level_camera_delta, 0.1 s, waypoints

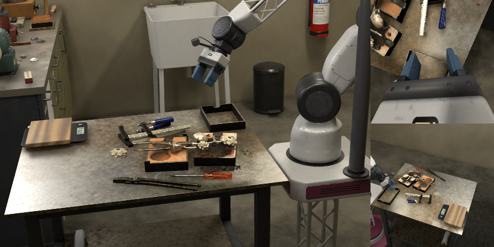R 35 594 1896, -52 77 -36, -60 -4 80, 59. Camera 752, -2 37 93, 100 5 0

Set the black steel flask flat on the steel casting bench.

R524519535499519502497
